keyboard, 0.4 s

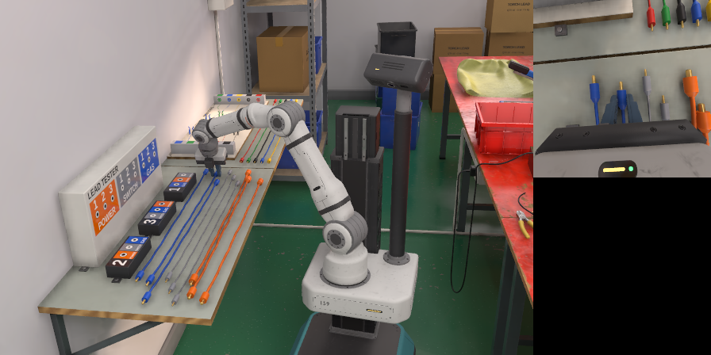R -239 882 2052, 8 91 42, 98 0 -18, 15. Base. Camera 897, -2 41 91, 100 5 0

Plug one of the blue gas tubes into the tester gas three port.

> a1 r10 i1 x15
